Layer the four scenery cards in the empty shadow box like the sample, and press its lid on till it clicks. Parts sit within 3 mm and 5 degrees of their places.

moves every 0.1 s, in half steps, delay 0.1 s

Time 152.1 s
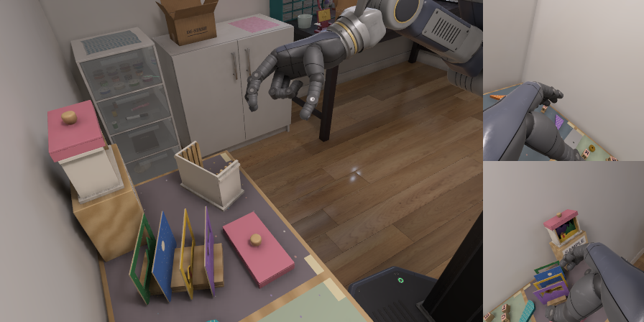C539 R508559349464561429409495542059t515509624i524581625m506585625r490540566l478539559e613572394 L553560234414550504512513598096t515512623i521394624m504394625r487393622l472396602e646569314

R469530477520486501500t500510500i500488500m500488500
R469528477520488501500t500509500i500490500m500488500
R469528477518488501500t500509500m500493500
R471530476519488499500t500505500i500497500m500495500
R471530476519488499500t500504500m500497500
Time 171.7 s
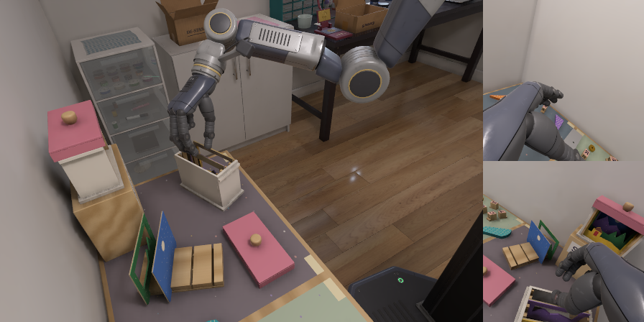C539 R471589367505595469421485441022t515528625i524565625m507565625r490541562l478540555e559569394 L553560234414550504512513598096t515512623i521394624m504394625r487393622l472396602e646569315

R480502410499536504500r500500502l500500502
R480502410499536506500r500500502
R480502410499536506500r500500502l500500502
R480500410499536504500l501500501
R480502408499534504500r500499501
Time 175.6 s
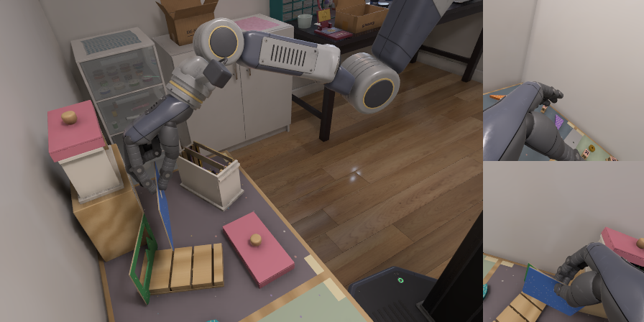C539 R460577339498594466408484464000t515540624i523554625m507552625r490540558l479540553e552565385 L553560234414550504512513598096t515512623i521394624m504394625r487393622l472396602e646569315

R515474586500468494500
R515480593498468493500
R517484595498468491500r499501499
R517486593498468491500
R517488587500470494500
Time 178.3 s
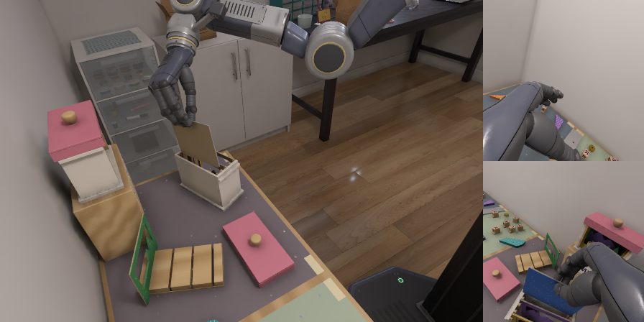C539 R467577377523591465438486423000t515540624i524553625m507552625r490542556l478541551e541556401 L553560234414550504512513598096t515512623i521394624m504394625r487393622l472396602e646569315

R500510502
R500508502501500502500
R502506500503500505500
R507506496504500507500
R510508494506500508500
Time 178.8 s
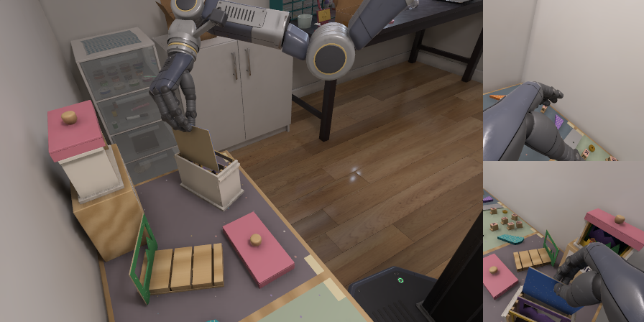C539 R467579377520592467438486423000t515540624i524553625m507552625r490542556l478541551e543557401 L553560234414550504512513598096t515512623i521394624m504394625r487393622l472396602e646569315

R510508494507500506500
hold
R505500497501498502500
hold
hold
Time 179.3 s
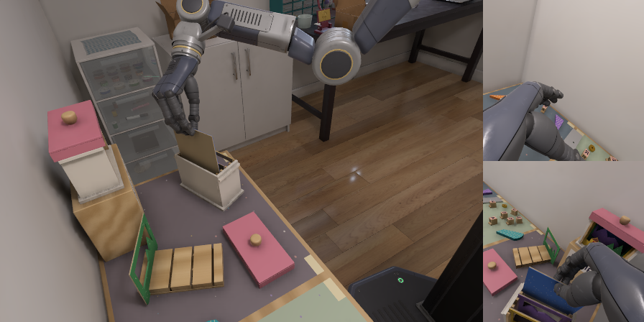C539 R468581377517594470439486422000t515540624i524553625m507552625r490542556l478541551e545559400 L553560234414550504512513598096t515512623i521394624m504394625r487393622l472396602e646569315

R505508497501500502500
R508518494505500505500
R505532495
R502542499
R502548499
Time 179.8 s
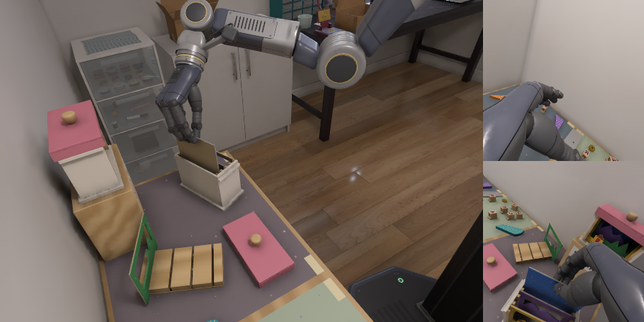C539 R469588376515595472439487422000t515540624i524553625m507552625r490542556l478541551e547561399 L553560234414550504512513598096t515512623i521394624m504394625r487393622l472396602e646569315

R502550499
R504544501
R504532501
R502514500
hold
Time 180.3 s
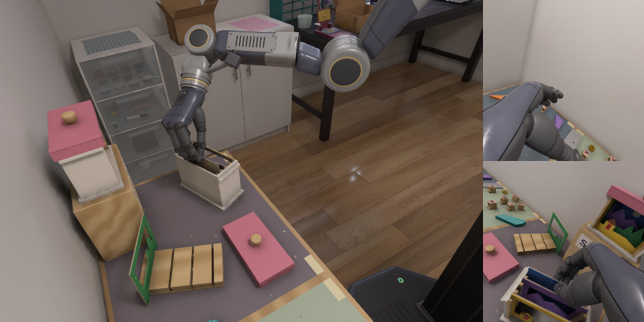C539 R469598376515595472439486422000t515540624i524553625m507552625r490542556l478541551e549563398 L553560234414550504512513598096t515512623i521394624m504394625r487393622l472396602e646569315

R502498499
Rt502514495m499494497r500501499
Rt502511496i499496498m499495498
R502496500t500504499i500499499m500498499r500501500
R502492500t500499500i500501500m500501500r500499500
R502490500t500498500i500502500m500502500
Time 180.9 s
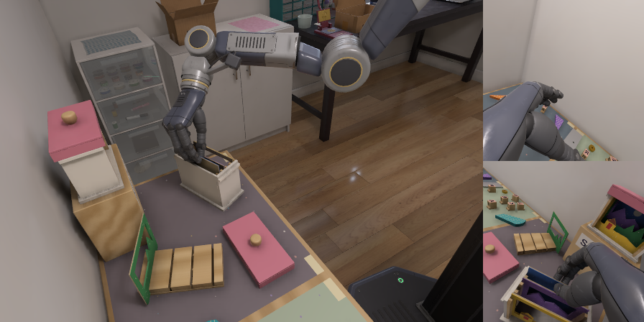C539 R469597376515595472439486422000t515539624i524555625m507553625r490542556l478541551e549563398 L553560234414550504512513598096t515512623i521394624m504394625r487393622l472396602e646569315

R502486499t500497500i500503500m500503500
R502474499t500496500i500504500m500504500
R500462494500502502500t500491500i500509500m500510500r500498503l500499504
R494454474501512504500r500499506l500499503
R487454453500522506500r500499504l501498505e514510487
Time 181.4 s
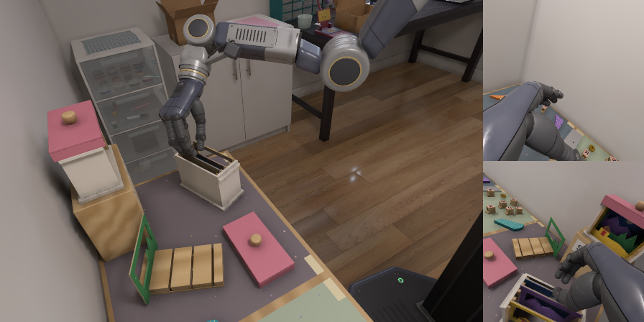C539 R468590374512595472436486424018t515530624i524563625m507563625r490540559l478540554e549563397 L553560234414550504512513598096t515512623i521394624m504394625r487393622l472396602e646569315

R482464440498528508500m499502500r500500502l500500503
R482478433498530510500r500501504l500500503
R481488431498532510500r500500504
R478492432498534508500r500501503l501500502
R478498432500534508500r500500502
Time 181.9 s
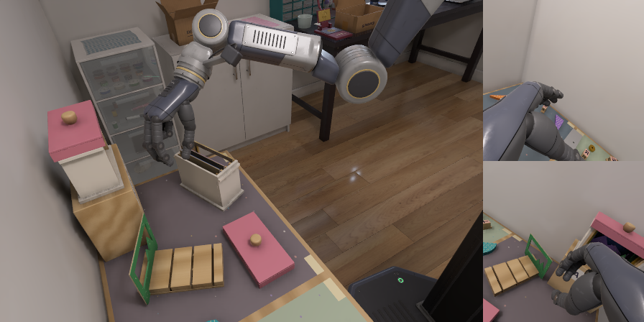C539 R461584356497595469419480446021t515528624i524565625m506565625r490540565l478540558e555567391 L553560234414550504512513598096t515512623i521394624m504394625r487393622l472396602e646569315

R481502431499532510500
R481506431499532510500l500499501
R480510433498534510500
R480514433498534510500
R480518433499532510500
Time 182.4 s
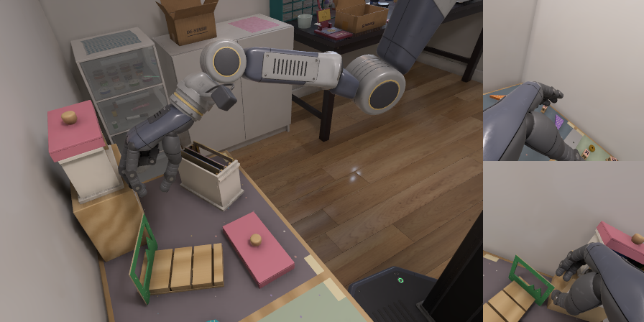C539 R454587337479594472408472473021t515528624i524565625m506565625r490540566l478539559e559569383 L553560234414550504512513598096t515512623i521394624m504394625r487393622l472396602e646569315

R480520435499530510500
R482520442498528510500
R490524460499520506500
R497526481499510504500
R500518498500504502500
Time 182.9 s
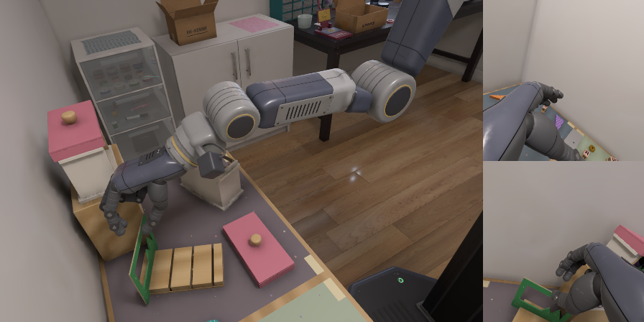C539 R450593324468592477406466492021t515528624i524565625m506565625r490540566l478539559e559568375 L553560234414550504512513598096t515512623i521394624m504394625r487393622l472396602e646569315

R501506502
hold
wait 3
R501498502
R501498504
hold
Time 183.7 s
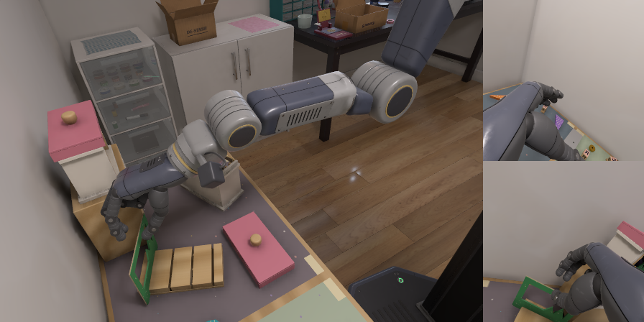C539 R450594324468592477406466493021t515528624i524565625m506565625r490540566l478539559e559568375 L553560234414550504512513598096t515512623i521394624m504394625r487393622l472396602e646569315

hold
hold
R500514502t500505500i500496500m500495500
R500528502500502500500
R500530502t500505500i500496500m500495500
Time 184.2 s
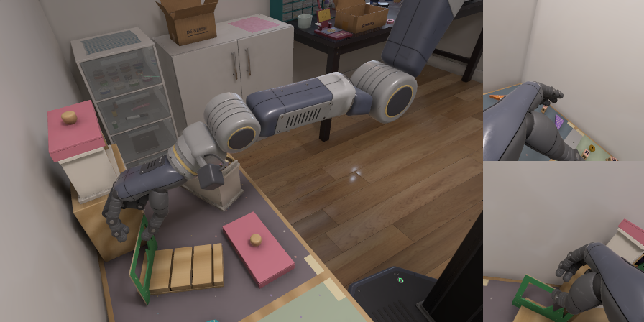C539 R449597325468592477406466493015t515532624i524562625m506561625r490540566l478539559e559568375 L553560234414550504512513598096t515512623i521394624m504394625r487393622l472396602e646569315

R502526499t500504500i500496500m500495500
R502516500t499504500i500496500m500495500
Rt499504500i500496500m500495500
Rt500504500i500496500m500495500
Rt500505500i500496500m500495500
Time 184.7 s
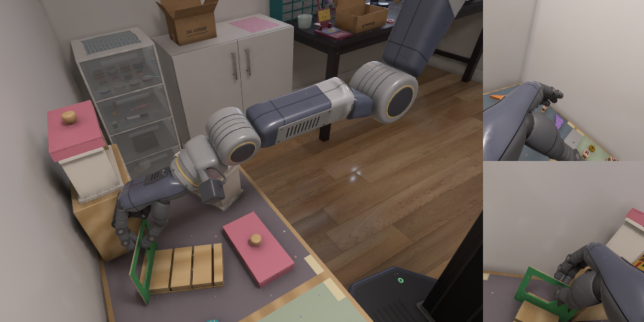C539 R449601325468592477406466494002t515538625i524556625m506554626r490540566l478539559e560568375 L553560234414550504512513598096t515512623i521394624m504394625r487393622l472396602e646569315

Rt500501500i500495500m500499500
R502496500t500502499m500498499
R504486501t501507498i499498499m500496498r500500499
R508472500t501514496i498497498m500494497r500500497l501500497
R516464500500496498500t502517494i498495497m499492496
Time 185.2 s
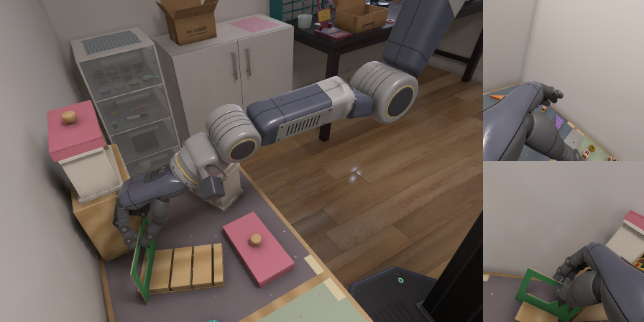C539 R450598325468592477406466494000t515539625i524554625m507552626r490540565l479539559e560568375 L553560234414550504512513598096t515512623i521394624m504394625r487393622l472396602e646569315

R525462500500492498500r500500497
R535466501499486496500i499493497m499492496r500500497l501501497
R545470503500478492500
R550468507501476490500i498493498r500500497l500500498
R550462515500476492500t501515495r500501497l500500498
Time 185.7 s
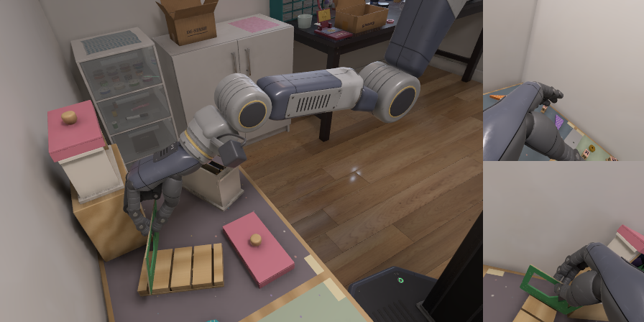C539 R460589325477594473407471479000t515540624i524554625m506552625r490540560l479540554e563570379 L553560234414550504512513598096t515512623i521394624m504394625r487393622l472396602e646569315

R552452532500476492500
R552442548501474490500
R548440564501474490500r500501498l500501498
R538444576501474490500
R523458586501474490500
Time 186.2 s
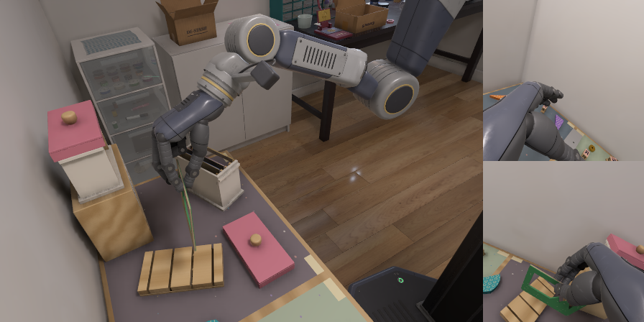C539 R473575338491595470412478458000t515540625i523554625m506552625r490542557l479541551e564571385 L553560234414550504512513598096t515512623i521394624m504394625r487393622l472396602e646569315

R511468594501472490500t501515494r499501499l500501499
R501480599501472488500
R493486601501474490500
R490490603501474490500
R493490599502474490500
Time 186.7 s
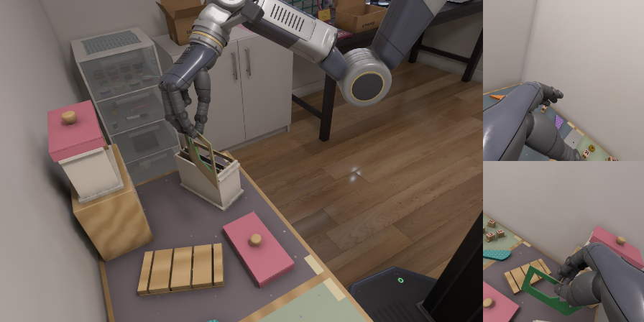C539 R474570365507595470424486436000t515540624i523554625m506552625r490542556l478542551e553565392 L553560234414550504512513598096t515512623i521394624m504394625r487393622l472396602e646569315

R493492593502476490500
R494496581500478492500
R497508553501486494500
R500520525500494498500
R502516507
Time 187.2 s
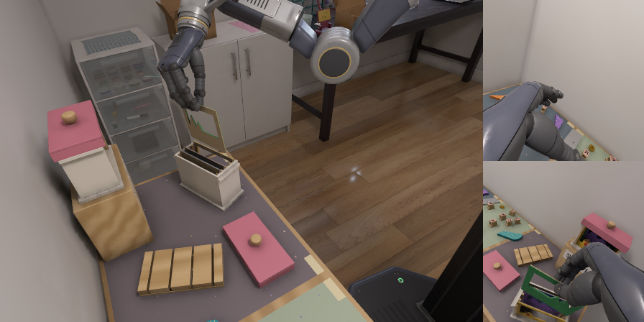C539 R472571383518595473435491425000t515540624i523554625m506552625r490542556l478542551e544559400 L553560234414550504512513598096t515512623i521394624m504394625r487393622l472396602e646569315

hold
R503498497502500500500
hold
R502500499500498500500
R500502500494490500500
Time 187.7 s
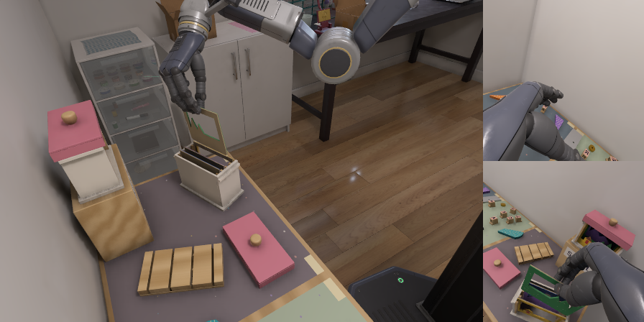C539 R472572383518595473435491424000t515540624i523554625m506552625r490542556l478542551e544559400 L553560234414550504512513598096t515512623i521394624m504394625r487393622l472396602e646569315

R500506500489482503500
R500508500
R500510500498496501500
R502512499
R504512499
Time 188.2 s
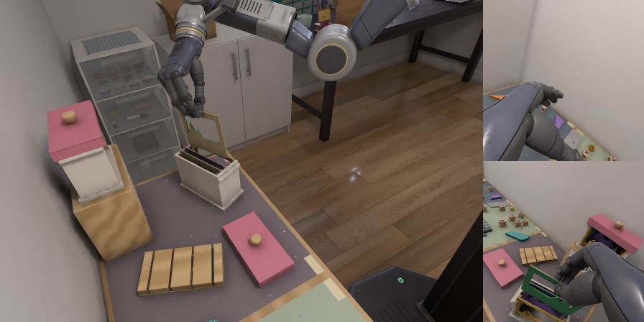C539 R472575382519593470442486420000t515540624i523554625m506552625r490542556l478542551e543558401 L553560234414550504512513598096t515512623i521394624m504394625r487393622l472396602e646569315

R502512500
R500510500
R500510502
R500510502501500502500
R502508500505500505500t500515494m499493497r500501500
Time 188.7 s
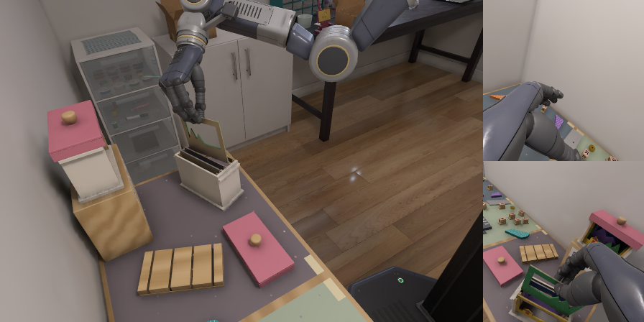C539 R471579383519594470442486420000t515540624i523554625m506552625r490542556l478542551e544558401 L553560234414550504512513598096t515512623i521394624m504394625r487393622l472396602e646569315

R507506496507500506500
R510506494507500506500
R510506494504500507500
R507504496503500505500
hold
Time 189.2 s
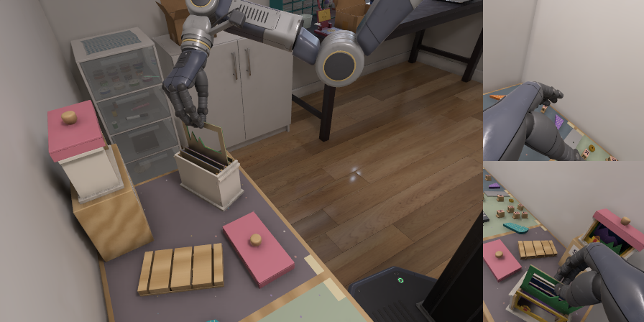C539 R472581382513596475443487419000t514540624i523553625m505552626r490543556l478542550e547561400 L553560234414550504512513598096t515512623i521394624m504394625r487393622l472396602e646569315

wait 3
R502498499
hold
hold
R507508496503500505500
R510520492506500508500
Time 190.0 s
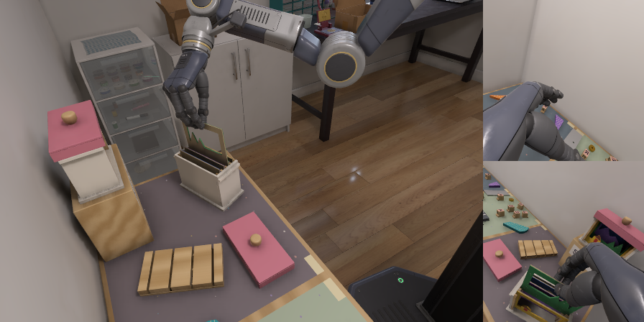C539 R473581382512596476443487419000t514540624i523553625m505552626r490543556l478542550e548562400 L553560234414550504512513598096t515512623i521394624m504394625r487393622l472396602e646569315

R508532492
R505540497
R502550500502500500500
R502550500
R502544499
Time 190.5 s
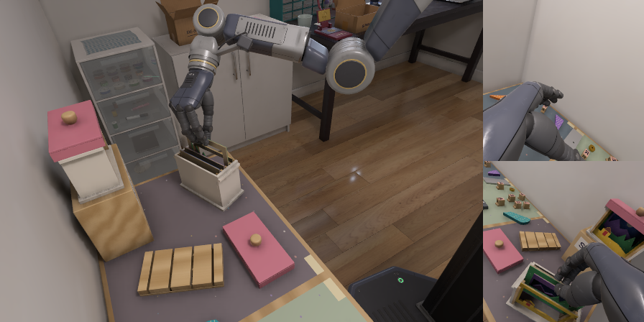C539 R473593381510597479443488418000t514540624i523553625m505552626r490543556l478542550e552564398 L553560234414550504512513598096t515512623i521394624m504394625r487393622l472396602e646569315

R502532500
R502516500
hold
hold
R502496499t500511496i500496498m500496498
R502494499t500504499i500499499m500498499
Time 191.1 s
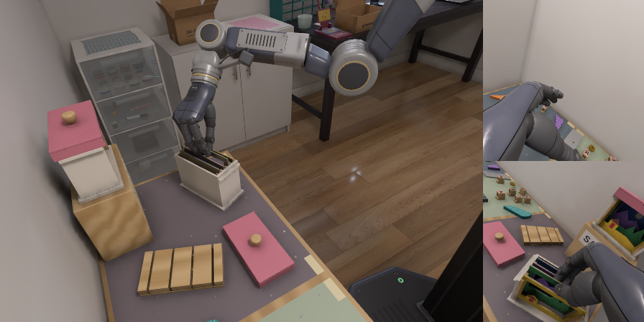C539 R473598381510597478443488419000t514540624i523553625m505551626r490543556l478542550e553565398 L553560234414550504512513598096t515512623i521394624m504394625r487393622l472396602e646569315

R502490500t500499500i500501500m500501500
R502484500t500498500i500502500m500502500
R502472499500502500500t500497500i500503500m500503500
R509462490500504500500t500496500i499504500m500504500
R522464462503510503500t500489500i500512501m500513500r500498503l500499503
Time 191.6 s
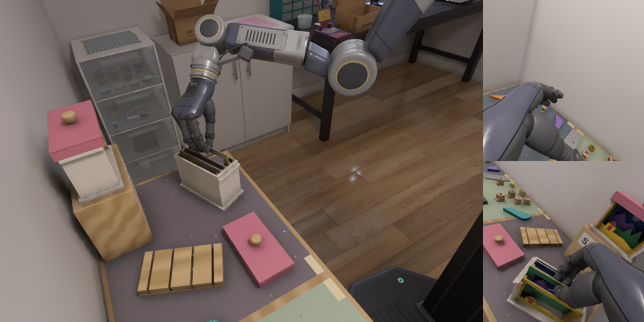C539 R473593381510597478442488419004t514536625i523556625m506554626r490543556l478542550e553565398 L553560234414550504512513598096t515512623i521394624m504394625r487393622l472396602e646569315

R537476435507518504500t501487500i500514501m500516500r500499503
R549494415509524504500i501511500r500498506l501498506
R552512408511528507500m501506500r500500504l501499503
R552526408511528507500r500500504
R551536412509526506500r500500502l500500502
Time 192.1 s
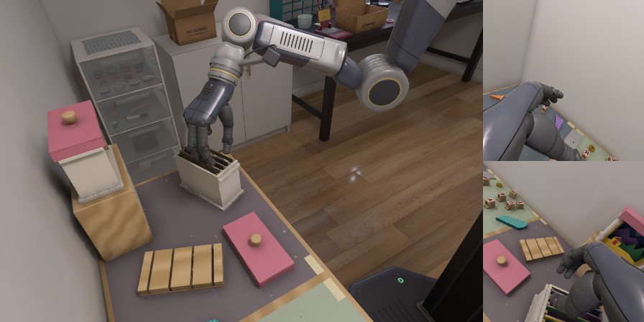C539 R484592361502599485428491432033t515523625i524571625m506571626r490541562l479540556e573574390 L553560234414550504512513598096t515512623i521394624m504394625r487393622l472396602e646569315

R549544415509526506500r500500502l500500503
R546550417509524506500r500500502l500500502
R543552422509522506500l500500502
R538552431507520506500r500499501l501500501
R525546457503514503500
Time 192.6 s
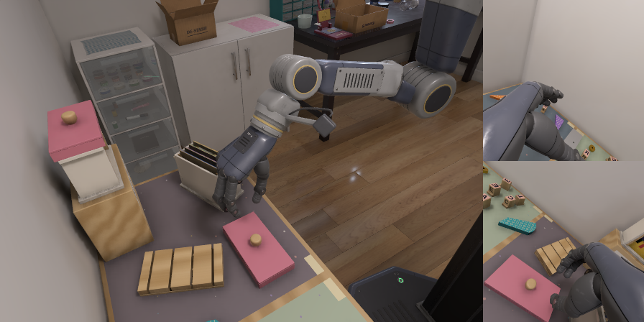C539 R496605339494600494415492449034t515522625i524571625m507571626r490541565l478539559e589576389 L553560234414550504512513598096t515512623i521394624m504394625r487393622l472396602e646569315

R513536481501506502500
R505520495
hold
hold
hold
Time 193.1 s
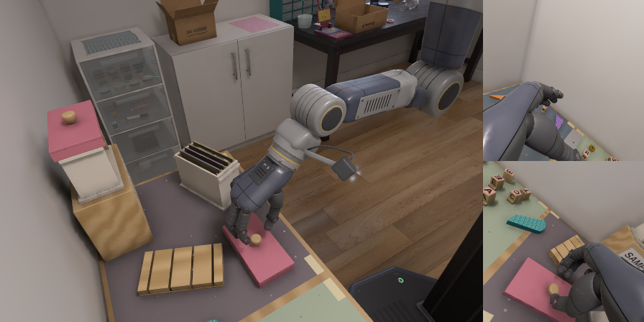C539 R498611335492600496413491452034t515522625i524571625m507571626r490540566l479539559e590576390 L553560234414550504512513598096t515512623i521394624m504394625r487393622l472396602e646569314

hold
hold
R501500502500502500500
hold
R501500502
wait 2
R500514502500498500500t500505500i500496500m500495500
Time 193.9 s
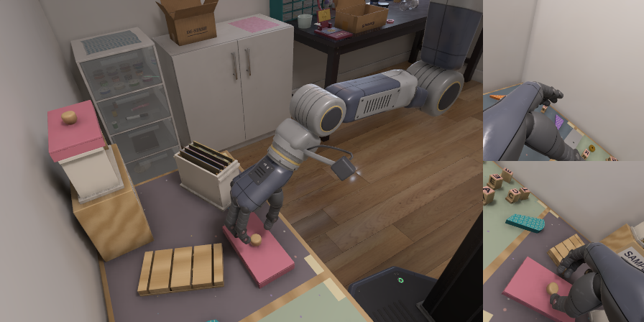C539 R498611335492600496412491453034t515522625i524571625m507571626r490540566l479539559e590576390 L553560234414550504512513598096t515512623i521394624m504394625r487393622l472396602e646569315

R499528504t500506500i500495500m500494500
R501534504t500506500i500495500m500494500
R501532502t500505500i500495500m500494500
R501518502t500505500i500495500m500494500
Rt500505500i500495500m500494500
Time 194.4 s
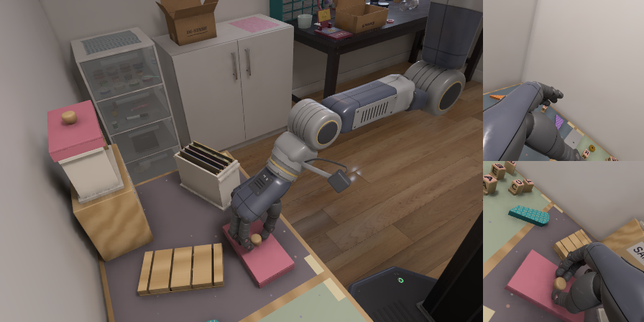C539 R498619336492600496413491452018t515530625i524564625m507563626r490540566l479539559e591576390 L553560234414550504512513598096t515512623i521394624m504394625r487393622l472396602e646569315

Rt500506500i500495500m500499499
Rt500503499i500499499m500497498
Rt500509497i499497498m499494497r500500499l500500499
R500498500t501515495i498493498m499490497r500500497l500500497
R500482502500498500500t501518494i498491498m499489496
